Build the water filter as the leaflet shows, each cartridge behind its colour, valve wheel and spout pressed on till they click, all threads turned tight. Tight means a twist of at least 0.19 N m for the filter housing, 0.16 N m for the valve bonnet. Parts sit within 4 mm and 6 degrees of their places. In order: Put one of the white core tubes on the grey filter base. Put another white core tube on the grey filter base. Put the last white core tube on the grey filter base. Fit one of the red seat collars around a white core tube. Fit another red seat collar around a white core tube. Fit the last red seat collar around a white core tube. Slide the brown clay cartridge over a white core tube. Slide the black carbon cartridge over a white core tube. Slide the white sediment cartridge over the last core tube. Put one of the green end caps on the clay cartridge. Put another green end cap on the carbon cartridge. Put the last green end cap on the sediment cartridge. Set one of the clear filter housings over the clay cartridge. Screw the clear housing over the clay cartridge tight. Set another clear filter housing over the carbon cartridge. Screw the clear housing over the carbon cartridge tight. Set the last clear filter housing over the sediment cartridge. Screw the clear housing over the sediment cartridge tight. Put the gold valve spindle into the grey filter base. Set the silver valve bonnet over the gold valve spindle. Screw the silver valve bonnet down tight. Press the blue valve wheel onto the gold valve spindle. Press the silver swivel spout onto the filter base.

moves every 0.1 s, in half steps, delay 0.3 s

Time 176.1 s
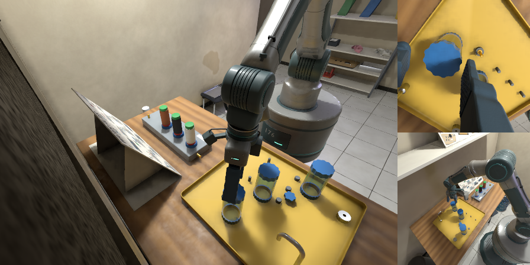C539 R518604333500600500535500594067e568491398

R503538497
R501528497
R501514502
R501504502
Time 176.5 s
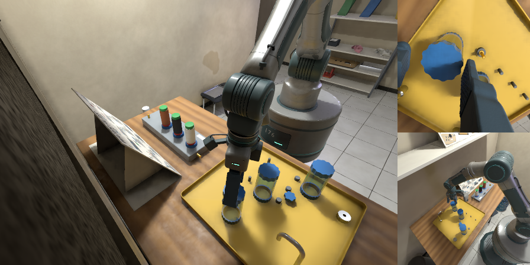C539 R518610332500600500535500594067e567493396

hold
hold
R501498502500500500460
R501498502500500500460
R501498502500500500460
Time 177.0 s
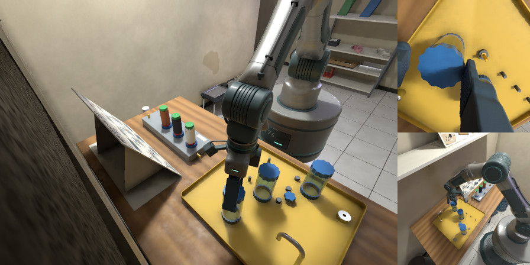C539 R518612332500600500535500594067e566494395

R501496504500500500490
R501486504500500500490
R500468504500500500490
R492446518
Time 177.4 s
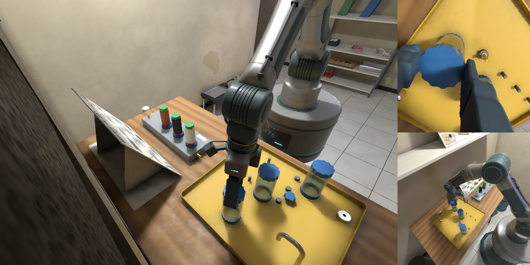C539 R518612332500600500535500594054e566494395

R479428540
R465422562
R455428579
R449440587
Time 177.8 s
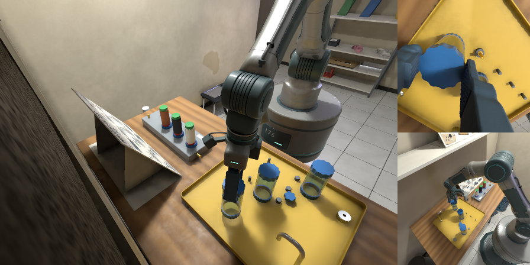C539 R516603335500600500535500594054e568490400

R447448592
R447452594
R447454594
R447454594
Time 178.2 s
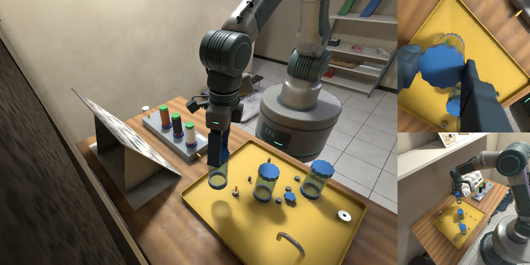C539 R506590352500600500535500594054e568484412

R447454592
R447452592
R445452595
R445454595
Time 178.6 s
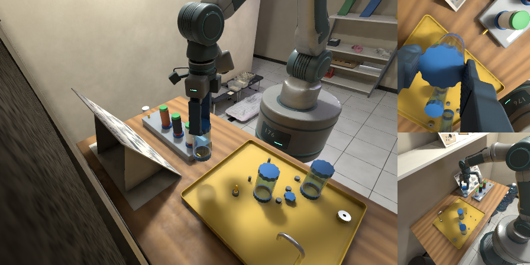C539 R494581371500600499535501594054e568481422

R445458595
R445464595
R444468597
R444474597
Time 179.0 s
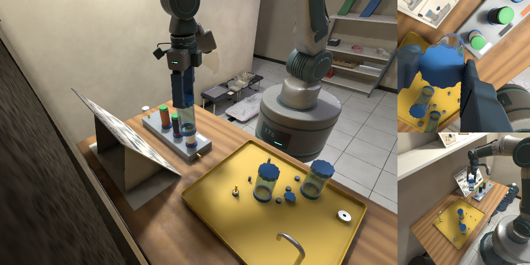C539 R483572391500600499535501594054e566480430

R444478597
R444486597
R445496599
R448512591
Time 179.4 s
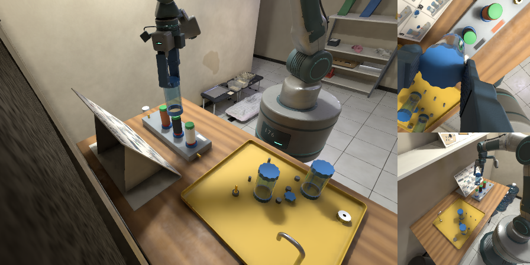C539 R471567411500600499535501594054e561481436

R457530573
R473540548
R487538524
R498524507
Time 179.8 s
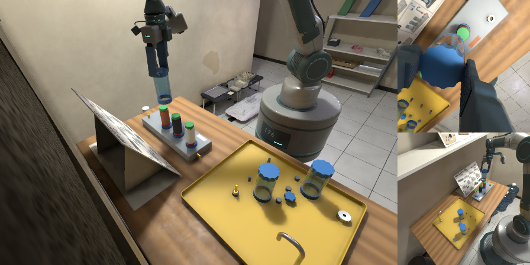C539 R459569430500600499535501594054e552485441

R502508499
hold
hold
hold
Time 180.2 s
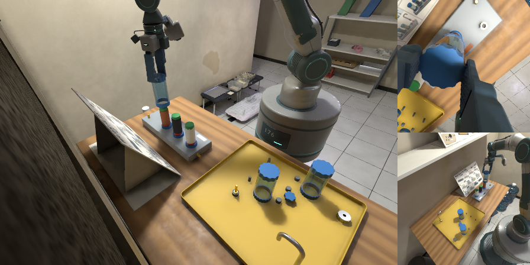C539 R457575433500600500535500594054e550487442

hold
hold
R506496498
R507496497
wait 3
R502514499
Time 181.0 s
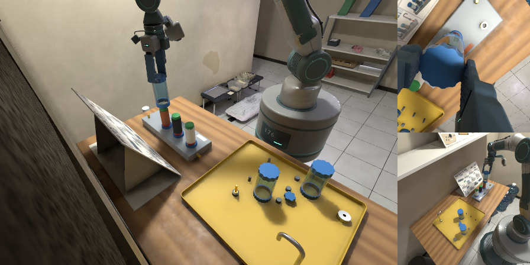C539 R458575433500600500535500594054e550486442

R500534500
R500558500
R502572499
R504578499
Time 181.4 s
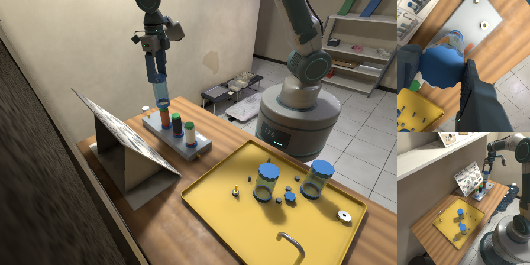C539 R458578433500600500535500594054e549487442

R504572499
R502556499
R503536501
R503520501
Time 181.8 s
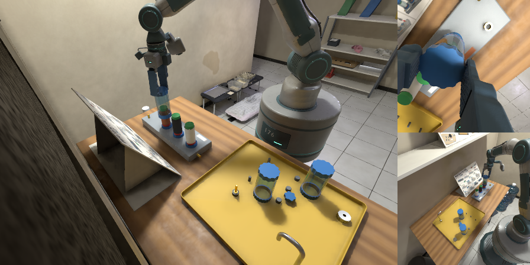C539 R457593433500600500535500594054e544491441

R504512500
R504504499
hold
hold
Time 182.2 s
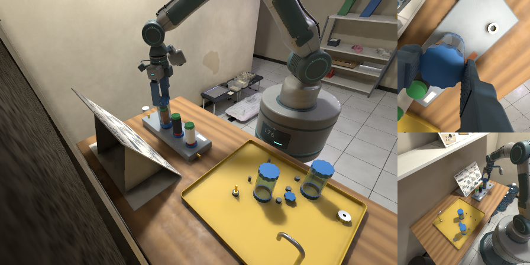C539 R458601433500600500535500594054e542492441

R507498497500526500500
R512496493499554498500
R518496487499584498500
R519496481498604501500
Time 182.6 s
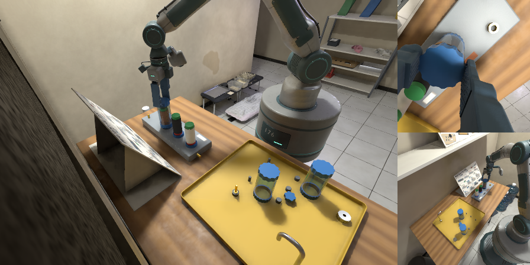C539 R458602433500600500541500591054e543492441

R517496477498616501500
R514496473497616500500
R508496470497616501500
R503496470498616501500
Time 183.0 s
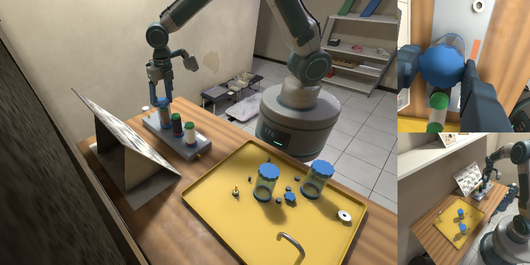C539 R462602430500600501590500543054e545490440

R497496472498618502500
R491496473498616502500
R485496476499616503500
R481496479498616504500
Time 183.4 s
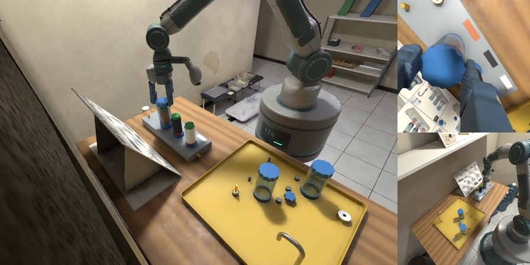C539 R462602424501600501592500460054e544491437

R478496485499616504500
R476496490500616504500
R473496498501616504500
R474496501502618504500
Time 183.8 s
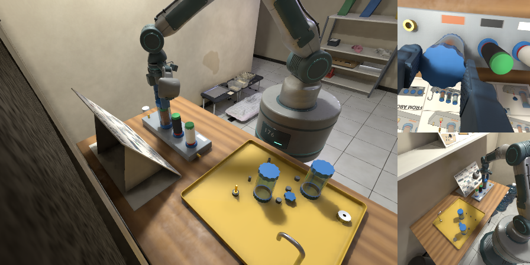C539 R458602420502600500531499405054e541494436

R475496509502618504500
R477496514503616503500
R482496517504616502500
R486496521504616502500
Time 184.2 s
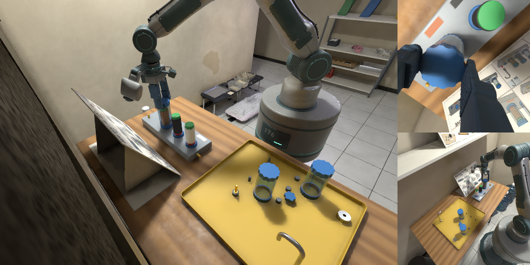C539 R452602420501600499448499414054e537497436

R493496524504618501500
R497496527504618500500
R503496527504618499500
R509496526504616498500
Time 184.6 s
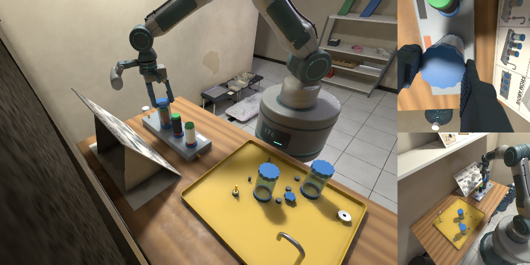C539 R449602425500600498402500482054e536498438

R516496523501616498500
R520496519501614497500
R520496513500596497500
R516496509501570498500
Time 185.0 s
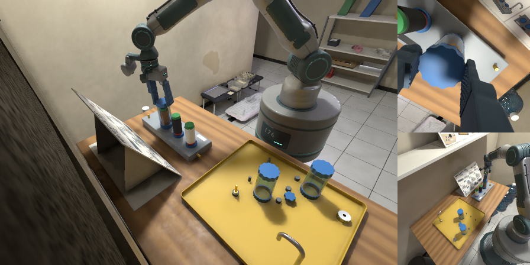C539 R450602431499600499421500561054e537497440

R511496502501538498500
R504496500501516498500
R503496499
hold
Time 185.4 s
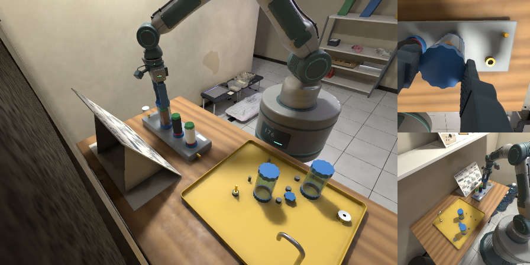C539 R453602433499600500463500593054e539495441

R503496499501498498510
R503496499501498498509
R502496501500496500500
R497498501500474500500
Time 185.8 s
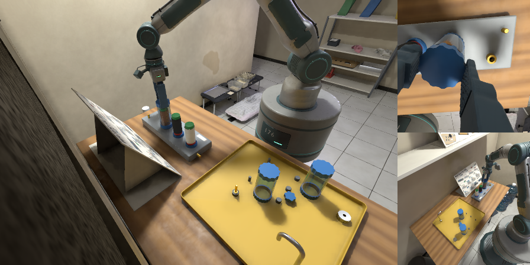C539 R453602433500600500464500593054e538495441

R492498499500448500500
R483498490500416500500
R482496480500392500500
R485496471500382500500
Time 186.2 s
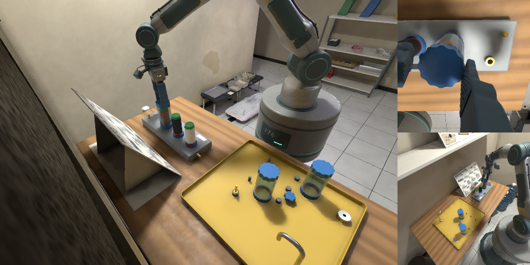C539 R451602433500600500448500585063e537496441

R493498470500380500500
R500498470500380500500
R506498468498378500500
R513496470498380500500
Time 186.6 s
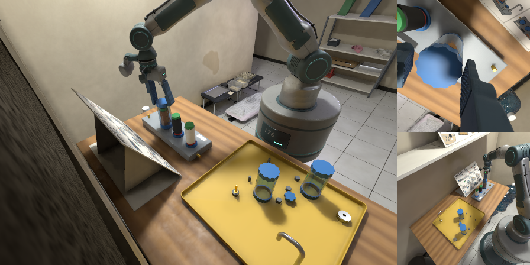C539 R448602428501600500402500520063e535499438

R519496474498380500500
R525496477500380500500
R528498481500380500500
R531496488497380500500
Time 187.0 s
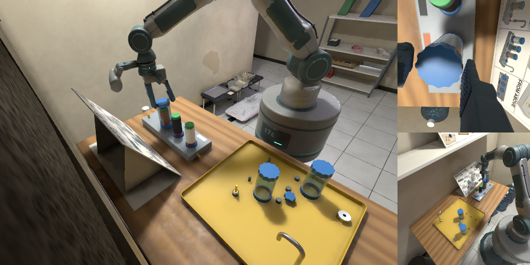C539 R450602422500600500422500438063e536498436

R535498494499380498500
R535496502500380500500
R534496507500380500500
R530496514498380498500
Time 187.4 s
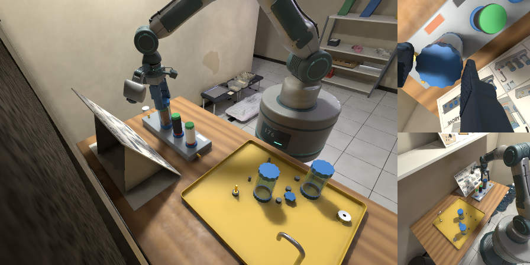C539 R455602419500600500498500400063e540495435

R526498520499380497500
R521498526501380498500
R518498530500380500500
R510496531500380500500
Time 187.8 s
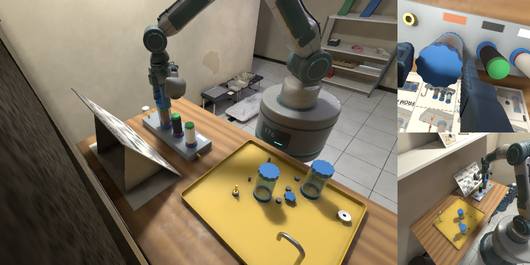C539 R461602421500600499575500434063e544491437

R503496532500380500500
R496496530502380500500
R489498529502380500500
R482498523502378501500
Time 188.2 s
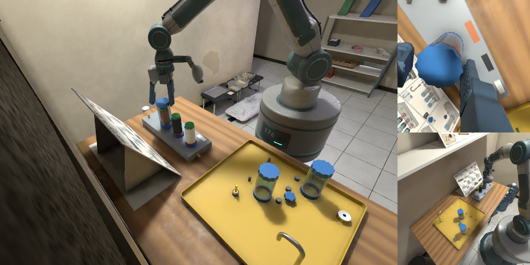C539 R463602428500600499599500515063e546490439

R477498520500382500500
R480498513500404500500
R485498506500430500500
R494496502501460502500
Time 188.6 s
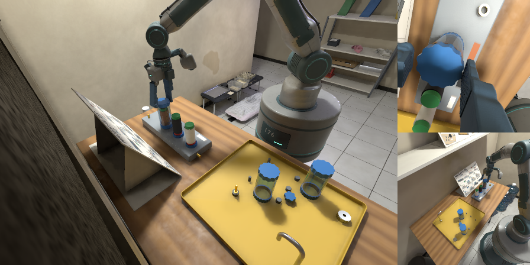C539 R459602433500600499552501586063e543492441

hold
hold
hold
R503496495502500500482
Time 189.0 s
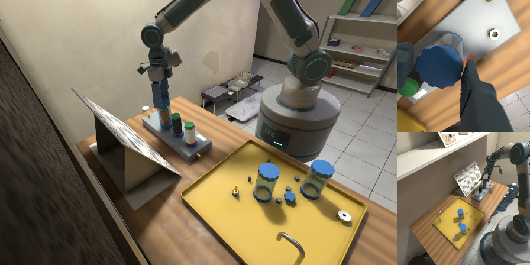C539 R457602434500600499520501598063e541493442

R503496493
R501498494
R504498497500506500500
R507498496500526500500
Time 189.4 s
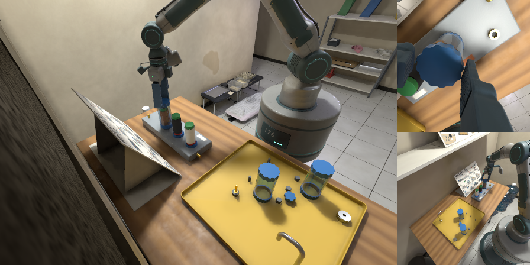C539 R457602433501600500520500598055e541493441

R513498495500552502500
R520498490501584502500
R524500484500608500500
R522500479498620501500
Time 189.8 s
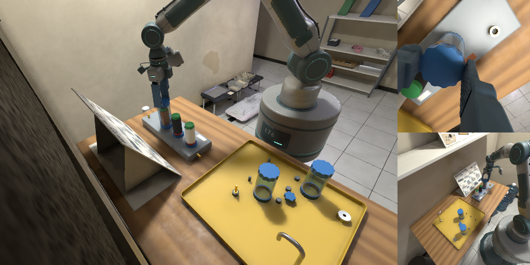C539 R458602433500600500538500593054e542493441

R518500475499622501500
R512500472499620502500
R507500471497620501500
R500500472498620502500
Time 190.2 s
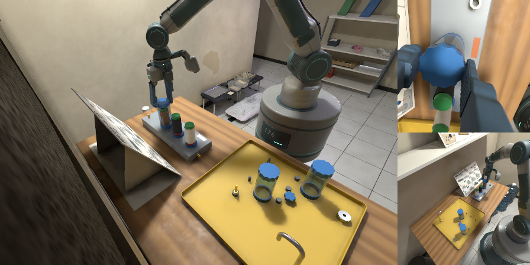C539 R462602429500600501594499535054e544491439

R494500472498620502500
R488500474499620502500
R483498478499620503500
R480498483500620503500
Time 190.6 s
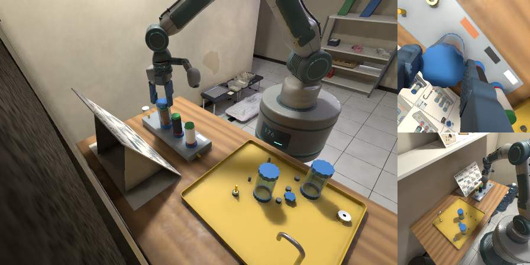C539 R461602423501600501587499451054e544492437

R477498488499620504500
R474498495500620504500
R473498501501620504500
R476498507502620504500
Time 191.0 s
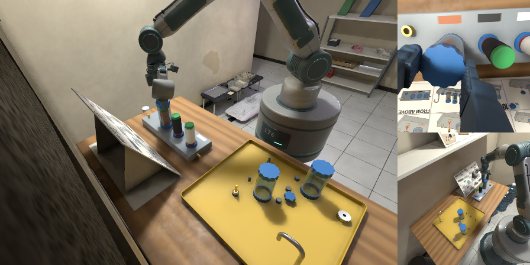C539 R457602420502600499518499402054e540495436

R476498512503620503500
R480498519504622503500
R486498521504616502500
R492498517504588501500
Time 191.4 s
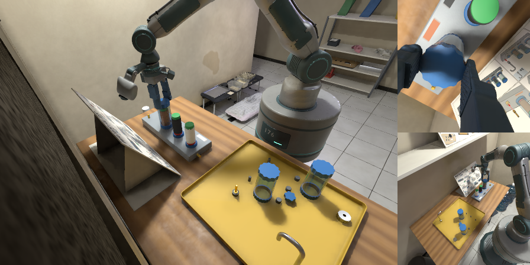C539 R451602421501600498436499423054e537497436

R498498513504558500500
R501498509504544499500
R500498508502540499500
R501498508502540498500
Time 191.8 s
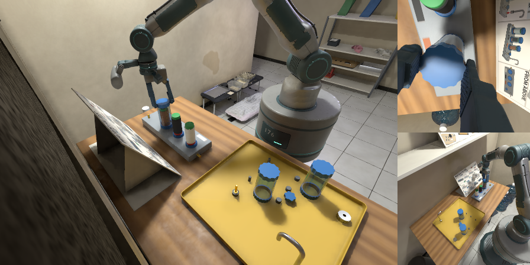C539 R449602425500600499403499477054e536498438

R501498510502546498500
R506498516502572498500
R510498521502602498500
R516498523502618498500
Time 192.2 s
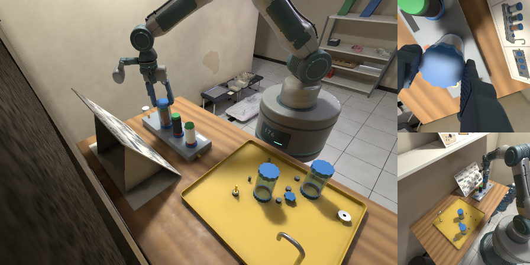C539 R449602427499600499400499508054e535498438

R521498521501618497500
R521498514500598497500
R516498509500572497500
R510498503499540497500
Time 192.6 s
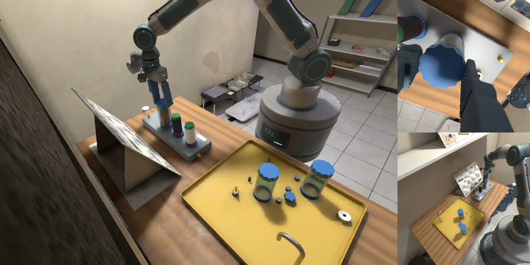C539 R451603432499600500435500576054e537496440

hold
R503498499
hold
R503498499498500499510
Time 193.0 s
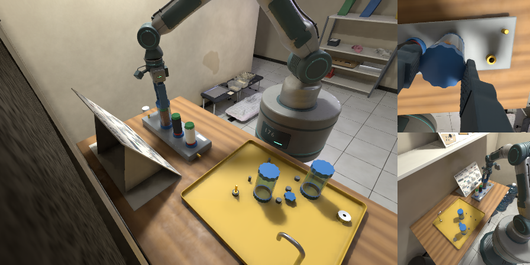C539 R453603433500600500464500593054e538495441

R502498501498500499509
R502498501498496499500
R496498500500474500500
R490498498500446500500
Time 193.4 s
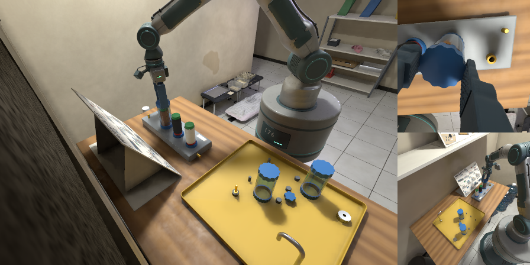C539 R453603433500600500464500593064e538495441

R484498488500416500500
R482496479500394500500
R486496474500382500500
R491498472500378500500
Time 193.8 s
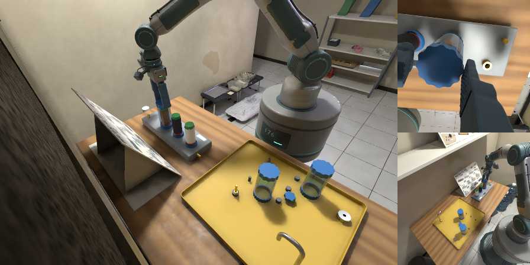C539 R450603432500600500434500575063e536497441

R499496468498378501500
R506498466498380500500
R513496470498380500500
R519496474500380500500
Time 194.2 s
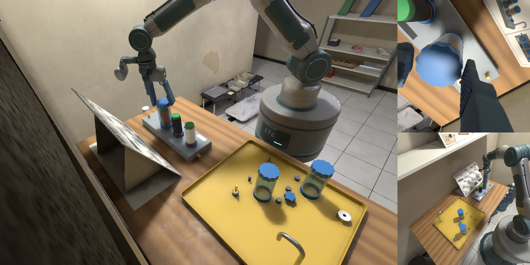C539 R448603426501600500400501498063e534499438

R525496477499380502500
R531498481499380502500
R533496490499380498500
R533498495499380498500
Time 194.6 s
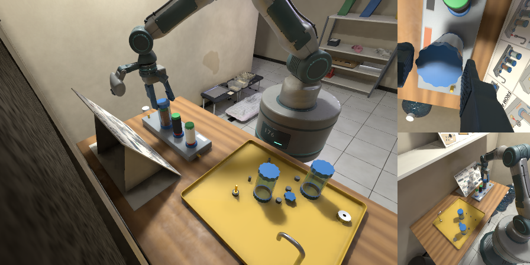C539 R451603420500600500437500422063e537498435

R533496500500380498500
R534498508500380500500
R532496515500380500500
R528498521501380498500
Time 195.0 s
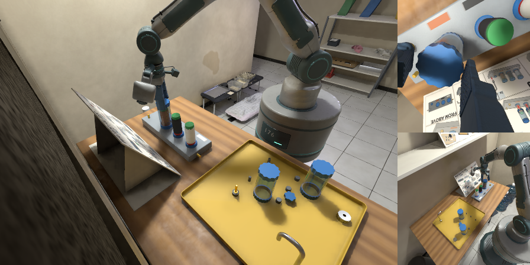C539 R457603419500600500520500402063e541494435

R521496526500380497500
R516498528499380498500
R510498531500380500500
R503498532502380499500
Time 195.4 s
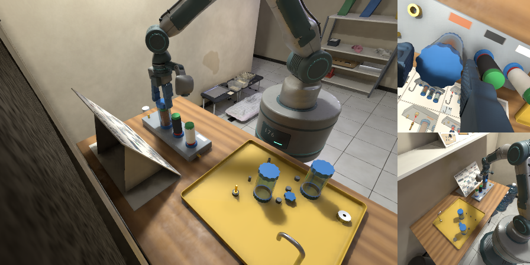C539 R462603423500600500588500452063e545491437

R494496530502380500500
R489496529500380500500
R481496525500380500500
R479498520502384501500
